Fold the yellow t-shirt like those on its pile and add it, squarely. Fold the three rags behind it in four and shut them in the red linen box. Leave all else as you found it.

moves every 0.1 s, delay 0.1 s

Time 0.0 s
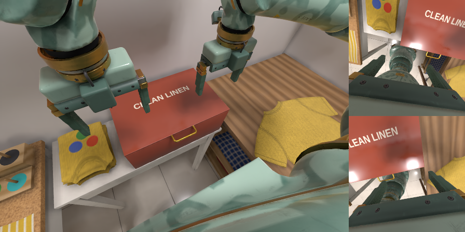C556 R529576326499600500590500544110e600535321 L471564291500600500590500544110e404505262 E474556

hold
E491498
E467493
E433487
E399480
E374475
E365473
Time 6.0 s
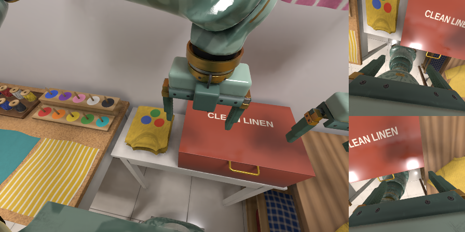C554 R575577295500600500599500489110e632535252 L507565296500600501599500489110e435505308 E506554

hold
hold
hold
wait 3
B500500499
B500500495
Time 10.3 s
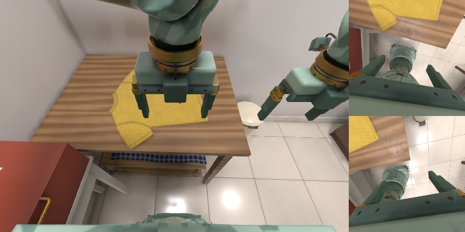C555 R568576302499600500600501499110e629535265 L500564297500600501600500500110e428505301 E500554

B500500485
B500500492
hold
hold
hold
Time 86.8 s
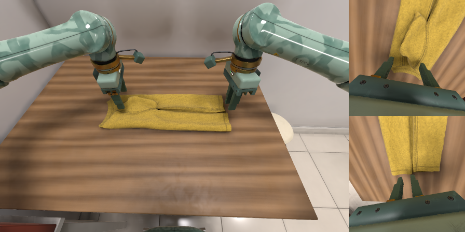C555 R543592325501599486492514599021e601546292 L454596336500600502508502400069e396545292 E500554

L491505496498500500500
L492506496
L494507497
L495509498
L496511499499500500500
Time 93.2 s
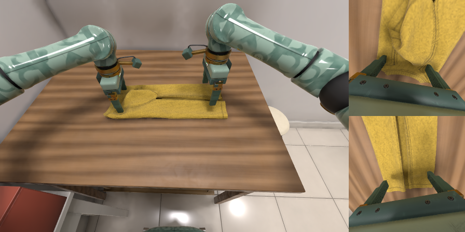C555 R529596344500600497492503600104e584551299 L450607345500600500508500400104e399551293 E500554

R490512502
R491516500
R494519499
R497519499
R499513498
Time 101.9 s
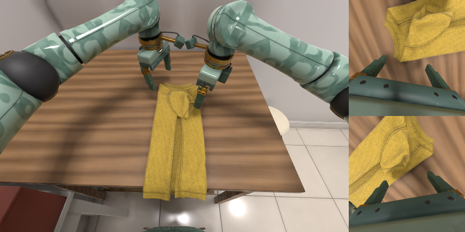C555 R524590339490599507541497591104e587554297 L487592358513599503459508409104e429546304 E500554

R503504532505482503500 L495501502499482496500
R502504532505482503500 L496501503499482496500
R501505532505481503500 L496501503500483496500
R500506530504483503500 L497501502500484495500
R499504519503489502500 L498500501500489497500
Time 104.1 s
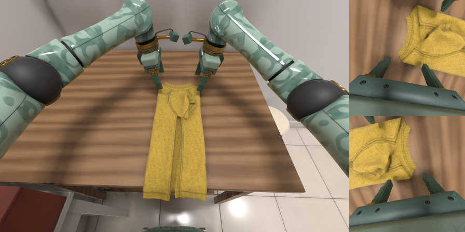C555 R522598360480598501502499600080e571559300 L487598363520598500498501400083e433548304 E500554

R497508500495500500500 L502508501495500500500
R498508499496500500492 L502509500496500500492
R499509499497500500500 L501509499497500500500
R500509499498500500492 L501509499498500500492
R500509499 L500509499
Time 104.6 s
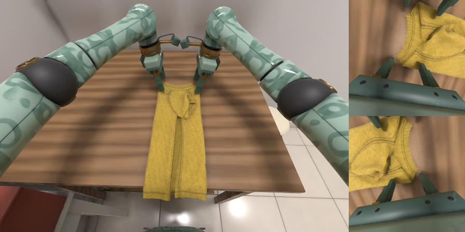C555 R521603361480598494502506600056e566559301 L488603363520598493498494400059e440549304 E500554

R500509499500500500492 L500509500500500500492
R500508499 L500509500
R500505500501500500494 L500505500501500500492
L500502499
L500500499500500500497
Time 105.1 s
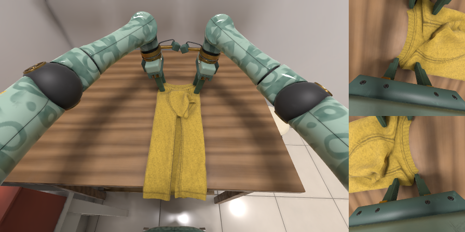C555 R521606361480598495502506600043e566561300 L488606363520598494498494400043e440551304 E500554

hold
L500499500
hold
R500500499500500500497 L500500500500500500497
R500501498500500500508 L500500499500500500496
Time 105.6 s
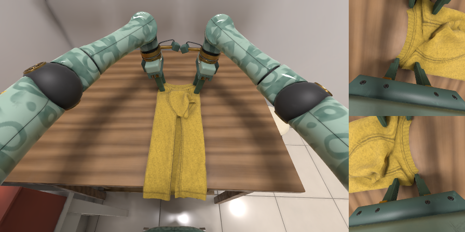C555 R521606361480598494502506600040e566561300 L488606363520598493498494400037e441551304 E500554

R500501498500500500497 L500501497500500500497
R500501497 L500501497
R500501497500500500497 L500500497501500500497
R500501497
R500501497500501500497 L499500498500500500497
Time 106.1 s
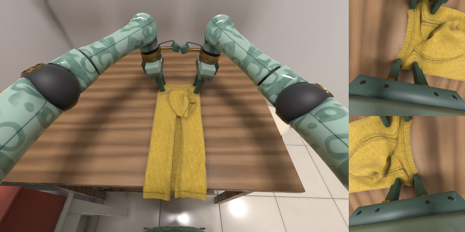C555 R521606359480598494502506600034e567561300 L488607362520598494498494400031e438552304 E500554

R500501497 L500500497
R500501497500500500497 L500500497500500500497
R500501497 L500500497
R500501497500500500497 L500500497500500500497
R500501497
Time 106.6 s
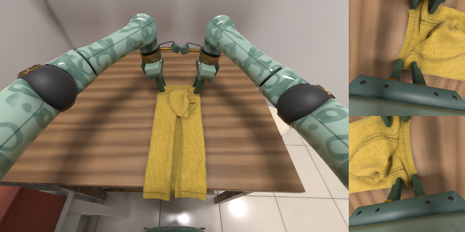C555 R521606358480598494502506600025e568562300 L488607361520598494498494400022e437553303 E500554

R500501497500500500497 L500501498500500500497
R501501497 L500500497
R501502497500500500497 L500500497500500500497
R500501497 L500501497
R500501498500500499497 L500501498500500500497
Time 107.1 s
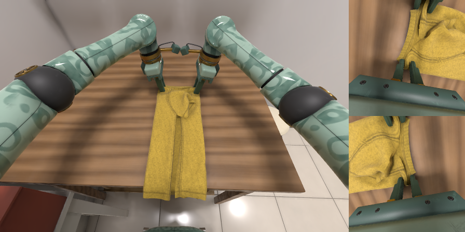C555 R520606357479598495502506600019e570563299 L488607360520598494498494400017e435553303 E500554

R501502498
R501502499500500500497 L500501499500500500497
hold
R501501500500500500497 L499501500500500500497
hold
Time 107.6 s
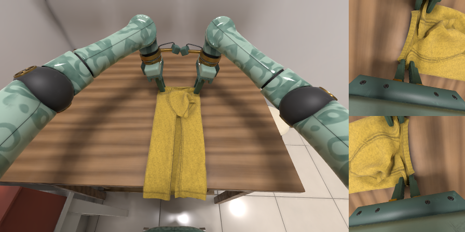C555 R521606357480598494502506600012e570563299 L488607359520598494498494400010e435553303 E500554

R500501499500500500495 L499500499500500500496
R500501498
R501501498500500499497 L500500499500500501497
L500500499
hold
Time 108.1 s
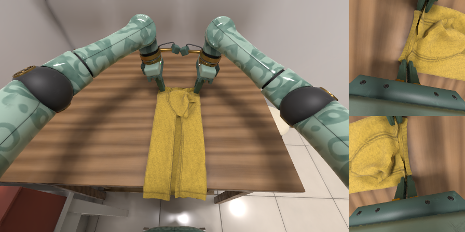C555 R521606356480598494502506600005e570563299 L488606359520598493498494400005e435553303 E500554

hold
R500488496 L499487496
R500475493 L499474492
R500467490501500500500 L499466489501500500500e483482501
R500468488502500500500 L500467486501500500500
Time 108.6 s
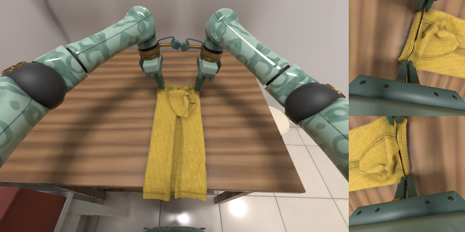C555 R521598354480598495503505600005e573560300 L488598356520598494498495400005e430549304 E500554

R499469487502500500500 L499467485502500500500
R499470485502500500500 L498468483503500500500
R498470482503500500500 L498470481503500500500
R499471480504500500500 L498472480503500500500
R499473478505499500500 L499473478504501500500
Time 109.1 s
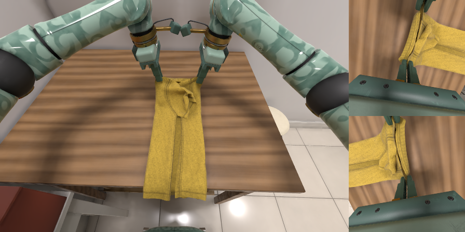C555 R520583346480598501503499600005e581553300 L487583348520598500498500400005e420541303 E500554

R499474477506500500500 L499475477506501500500
R499476475506500500500 L499476474506500500500
R499478474506500500500e514491496 L499477473506500500500
R499481472506500500500 L499480472507500500500
R498484471507500500500 L498484471507500500500
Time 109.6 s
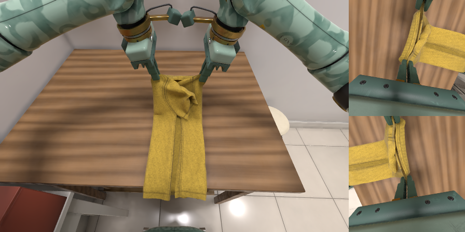C555 R519572334480597511502489599005e588548298 L487572336520597510498511401005e412536300 E500554

R498486471509499500500 L498487470508500499500
R499489471510500500500 L499488470510500499500
R499490470510500500500 L499490469511500500500
R498491468511500499500 L499492468511500500500
R498493468511500499500e504490499 L499494468511501500500
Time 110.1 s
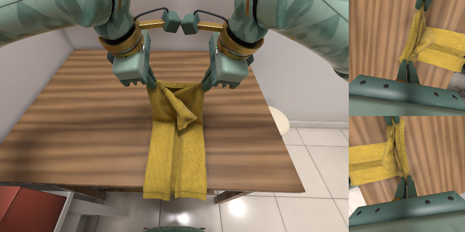C555 R519566319480594528502472596005e595543296 L486566321521594527498528404005e404530297 E500554

R498495469510500500500 L498495469510501500500
R499497480506500500500 L499497480506500500500
L500498492
L500500499
hold
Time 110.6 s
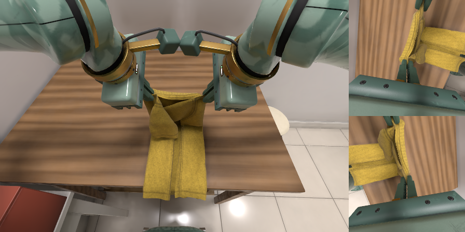C555 R518565309481591538502462592005e596539295 L485565311521590537498539408005e402526295 E500554

R500499499
R500499499501500500500 L500499500
R500499502 L500499502 B498500500
R500499504 L500499504 B496500500
R500499506 L500499506 B493500500
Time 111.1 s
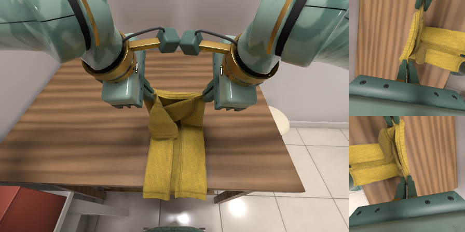C555 R518565309481590538502461592005e596539295 L485564311521590537498538408005e402526295 E500554

R500499508 L500499508 B491500500
R500500510 L500500510 B489500500
R500500512 L500499512 B487500500
R500500514 L500499514 B486500500
R500499514 L500499515 B485500500
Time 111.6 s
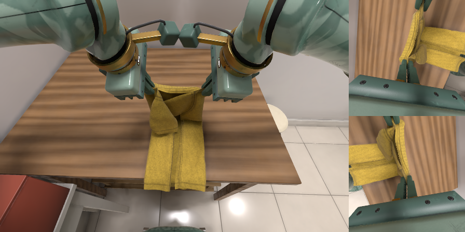C555 R518565315481590538502461592005e596541296 L485564317521590537498538408005e402527296 E500554

R501499515 L500500515 B484500500
R501499515 L500500515 B484500500
R500500515e496509501 L500499515 B484500500
R500500515e495509501 L500499515e504507503 B485500500
R500500514 L500499514 B486500500
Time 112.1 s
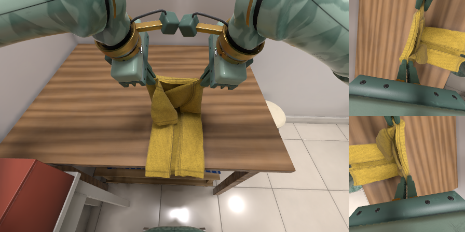C555 R518565323481590538502461592005e594544297 L485565325521590537498538408005e403530297 E500554

R500499512 L500500513 B487500500
R500499510 L500499511 B488500500
R500499508 L500499508 B490500500
R500500507 L500500506 B493500500
R500500505 L500500504 B495500500
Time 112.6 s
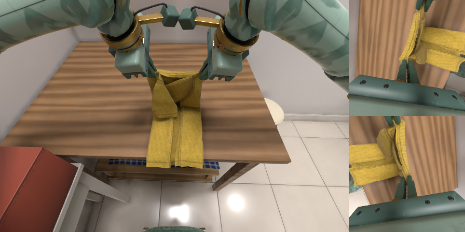C555 R518565329481590539502461592005e593546297 L486565331521590537498539408005e404532297 E500554

hold
L500499500
hold
hold
hold
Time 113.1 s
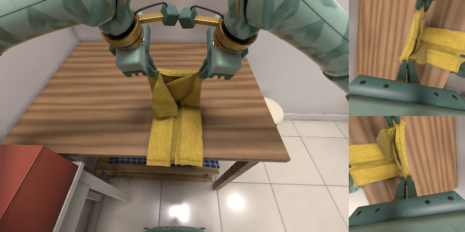C555 R518565330481590539502461592005e592546296 L486565332521590537498539408005e405532297 E500554

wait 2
R500500500 L500500500
Re500500498 Le500500499
R500500499e500500496 L500500499e500499497
R500500499e499500494 L500500499e500497496
Re499500493 Le500497495
Re499499492 Le500496494
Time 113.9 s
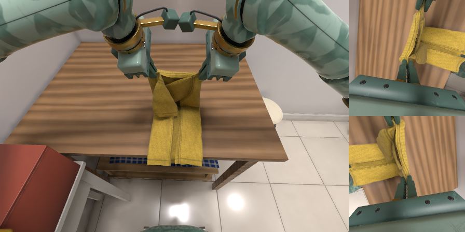C555 R518568332481590539502461592005e592549296 L486568334521590537498539408005e405535297 E500554

Re499498491 Le500496493
R500500498e499498489 Le500495493
Re499497488 Le501494492
Re498497487 L500500499500500500500e501493491
R500501499e498496486 Le501493491
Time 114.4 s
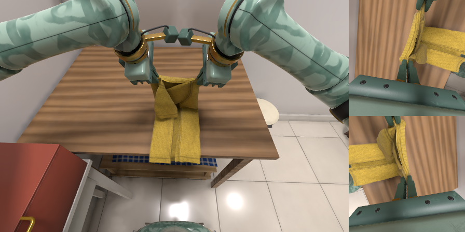C555 R518577337481590539502461592005e591557295 L486577339521590537498539408005e405541298 E500554

Re498495486 Le501493490
Re498494486 Le501492490
Re498493486 Le501491490
Re498492486 Le501491490
Re498492486 Le502491490
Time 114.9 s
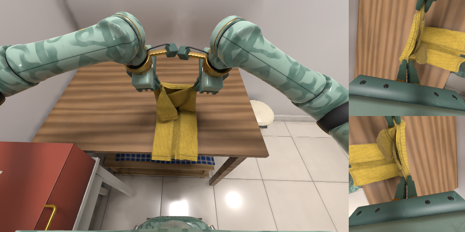C555 R518590343481590539502461592005e590566294 L486590345521590537498538408005e406548299 E500554

Re498491487 Le502490490
R501499499e498491487 L500499499e502490491
Re498490488 Le502490491
R500499499500500500500e497490489 Le502491492
Re497491491 Le502492493
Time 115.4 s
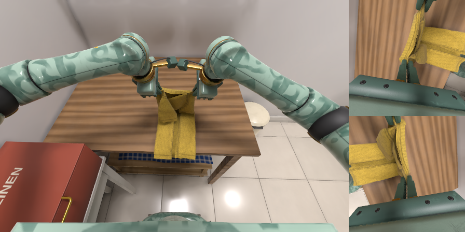C555 R518601348481590539502461592005e589572293 L486601350521590537498538408005e407555300 E500554

R500499499e498492492 L500499499e502493494
Re499493493 Le501493495
Re499494495 Le501494496
L499498500
Re500497498 Le500497498
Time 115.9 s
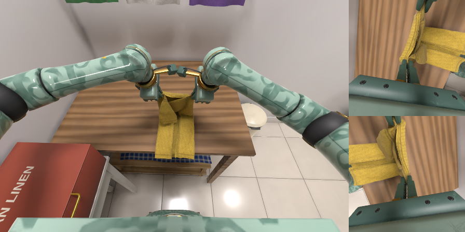C555 R518608351481590539502461592005e588576293 L486608353521590537498539408005e408559301 E500554

hold
hold
hold
hold
hold
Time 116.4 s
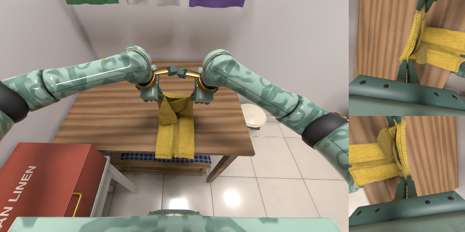C555 R518609351481590539502461592005e588576293 L486608353521590537498539408005e408559300 E500554

hold
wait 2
R501502489504500500500 L500503489504500500500
R501505479507500499500 L499506479507499500500
R500508474509500499500 L499508474509499500500
R499508475509500499500 L499509475509500500500
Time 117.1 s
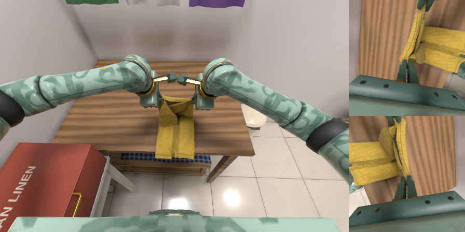C555 R518611344482587546502453588005e592580289 L485611346521587545499546411005e405562298 E500554

R499510476508500500500 L499510477509500500500
R500511477508500500500 L499511477508500501500
R500512477508499499500 L499512477508500501500
R500513478509500499500 L499513478509500500500
R499514478509500500500 L499514479509499500500
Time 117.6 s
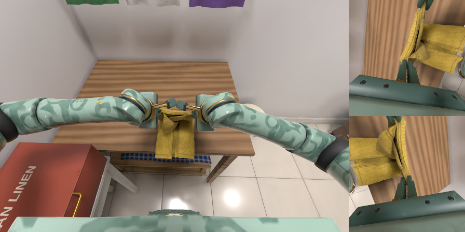C555 R518617332482579558501441581005e596587280 L485617334521579557498559419005e401570292 E500554

R498515479508500500500 L499515479509499500500
R499516479508500500500 L499516479508500500500
R499517480509500499500 L498517480508500500500
R499518481509500499500 L499518482508500500500
R499519482508500500500 L499519483508500500500
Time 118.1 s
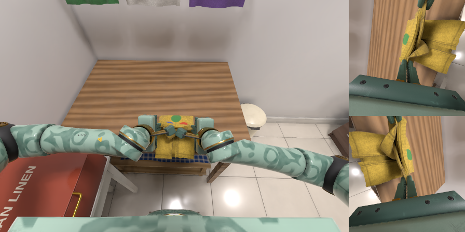C555 R517625322482569570501429571005e598594270 L484626324521570568499570429005e400580285 E500554

R499520483507500500500 L499519483508500500500
R499521484507500500500 L499520484508500500500
R499521485507499500500 L499522485507500500500e503514488
R500521487507499500500 L499522487506500500500e504512490
R500513492 L500513492504500500500e503507493
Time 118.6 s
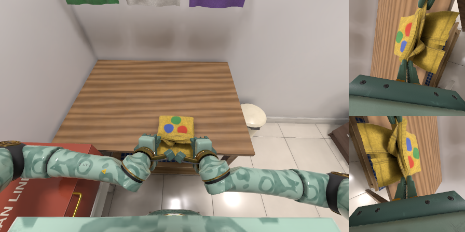C555 R517636314482560578501421561005e598598262 L484637316521560577499579438004e401588278 E500554

R500505496 L500505497
hold
hold
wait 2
R501499500
hold
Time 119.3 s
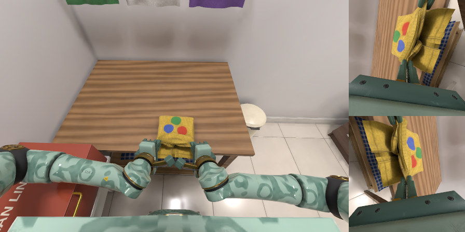C555 R517638313482560578501421561005e598599261 L484638316522559577499579439004e401589278 E500554

hold
hold
R500503497505500500500 L499502496504500500500
R500506493509500499500 L499505492508500500500
R500507490510500499500 L500507490511500500500
R500506490510500500500 L500507490511499500500
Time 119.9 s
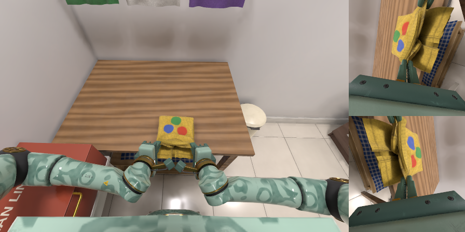C555 R517639312482555582501417556005e598599259 L484639314522555580499582443004e402591276 E500554

R499507490510500500500 L499508491510499500500
R499507491511500500500 L499507492511500500500
R499508491511500500500 L499508492511500500500
R500507492511500500500 L499507492510500500500
R500504494507500500500 L500505494507500500500
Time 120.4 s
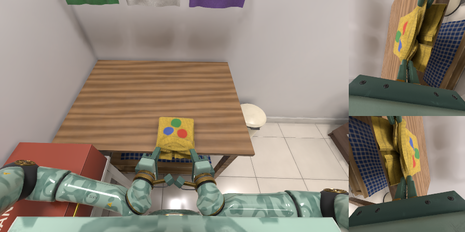C555 R517644307482537591501408538005e595604253 L484644309521537590499592462004e405598269 E500554

hold
hold
L498502497
hold
hold
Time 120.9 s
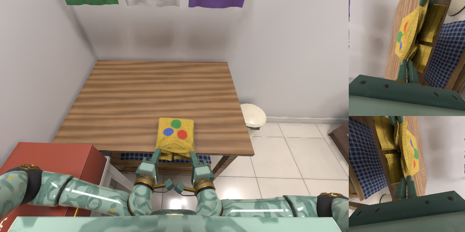C555 R516645306482534593501406534005e594604252 L483644309522533592499594466004e405598268 E500554

hold
R498499499
hold
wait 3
R499499500499497501500 L499502497498503499500e496495506
R499499500497494502500 L499502497496506497500
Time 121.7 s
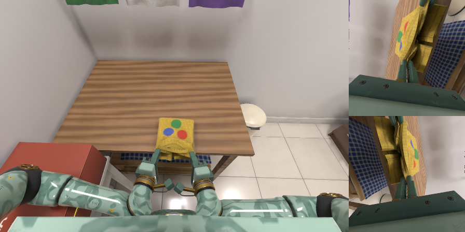C555 R516645306482534592501406534005e595604253 L483644309522533592499594466004e404598269 E500554

R500499500496493503500 L499500500496507497500
R500500502496493503500 L498500502496507497500
R500499501496493503500 L500499500496507497500
R501500499496493503500 L500499499496507497500
R500500499496493503500 L500499500496507497500
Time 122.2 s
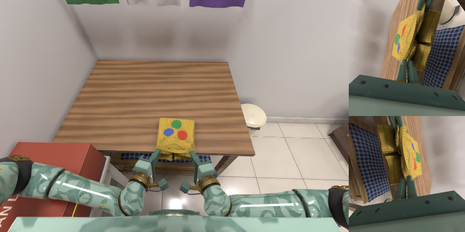C555 R516644306469539587501409541005e602598257 L484644308535538586500591459004e400591274 E500554

R500500500496493503500 L500500500496507497500
L500500500497504498500
L500500499
R500500499
hold
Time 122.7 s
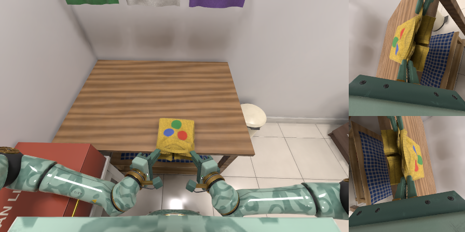C555 R517644306461541583501411545005e605595259 L484644308542541581499589455004e397587275 E500554

hold
hold
hold
R501501500
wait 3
R500501496501497501526e502496503 L500501496501503499526
R500503492502495503500 L500502492502505498500
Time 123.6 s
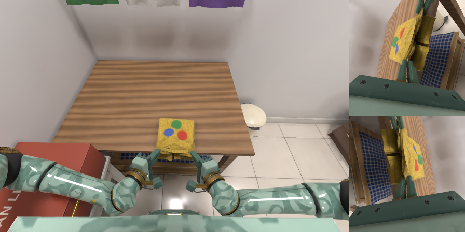C555 R517644306461541583501411545005e605594259 L484644308542541581499589455004e397587275 E500554

R500503490502495503500 L499503491502505497500
R500503489501495502500 L499504490502505498500e498499500
R500503490501495502500 L500503490501504498500e499499501
R500503490501496502500 L500503490501504498500
R499503490501496502500 L499504489501504498500
